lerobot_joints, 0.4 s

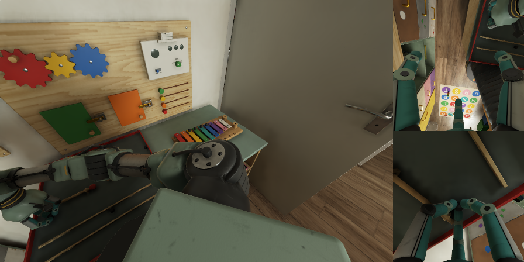R joints 67 7 -58 54 95 -119 10, 623 -88 22, 0 0 -100, 37 93 0, 9, tips 0 -12 146, 11 6 146, -11 6 146. L joints 113 19 -103 70 -105 113 -78, 578 118 291, 0 0 -100, 0 -100 0, 142, tips 0 82 147, 71 -41 147, -71 -41 147. Torso joints 248. Base. Head -75 41. Camera 49 -81 592, 20 -72 -66, -96 -27 1
{"right_j1.pos": 66.9, "right_j2.pos": 7.5, "right_j3.pos": -58.4, "right_j4.pos": 53.9, "right_j5.pos": 95.3, "right_j6.pos": -119.5, "right_j7.pos": 10.1, "right_grip.pos": 6, "right_thumb_x.pos": 0.0, "right_thumb_y.pos": -11.5, "right_thumb_z.pos": 146.0, "right_index_x.pos": 11.2, "right_index_y.pos": 6.0, "right_index_z.pos": 145.9, "right_middle_x.pos": -11.5, "right_middle_y.pos": 5.9, "right_middle_z.pos": 145.9, "left_j1.pos": 113.1, "left_j2.pos": 19.1, "left_j3.pos": -103.2, "left_j4.pos": 70.3, "left_j5.pos": -105.1, "left_j6.pos": 113.0, "left_j7.pos": -78.0, "left_grip.pos": 100, "left_thumb_x.pos": 0.0, "left_thumb_y.pos": 82.0, "left_thumb_z.pos": 146.6, "left_index_x.pos": 71.1, "left_index_y.pos": -41.0, "left_index_z.pos": 146.5, "left_middle_x.pos": -71.1, "left_middle_y.pos": -41.0, "left_middle_z.pos": 146.5, "t1.pos": 248.4, "forward.pos": 0.0, "left.pos": 0.0, "turn_left.pos": 0.0, "pan.pos": -74.6, "tilt.pos": 41.4}

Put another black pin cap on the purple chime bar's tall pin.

{"right_j1.pos": 71.2, "right_j2.pos": 15.7, "right_j3.pos": -59.4, "right_j4.pos": 69.2, "right_j5.pos": 111.3, "right_j6.pos": -131.4, "right_j7.pos": 24.6, "right_grip.pos": 0, "right_thumb_x.pos": 0.0, "right_thumb_y.pos": 3.5, "right_thumb_z.pos": 137.6, "right_index_x.pos": -8.6, "right_index_y.pos": -3.8, "right_index_z.pos": 133.1, "right_middle_x.pos": 7.6, "right_middle_y.pos": -3.9, "right_middle_z.pos": 133.2, "left_j1.pos": 113.1, "left_j2.pos": 19.1, "left_j3.pos": -103.2, "left_j4.pos": 70.3, "left_j5.pos": -105.1, "left_j6.pos": 113.0, "left_j7.pos": -77.9, "left_grip.pos": 100, "left_thumb_x.pos": 0.0, "left_thumb_y.pos": 82.0, "left_thumb_z.pos": 146.6, "left_index_x.pos": 71.1, "left_index_y.pos": -41.0, "left_index_z.pos": 146.5, "left_middle_x.pos": -71.1, "left_middle_y.pos": -41.0, "left_middle_z.pos": 146.5, "t1.pos": 248.4, "forward.pos": 0.1, "left.pos": 0.1, "turn_left.pos": 0.0, "pan.pos": -74.4, "tilt.pos": 41.5}
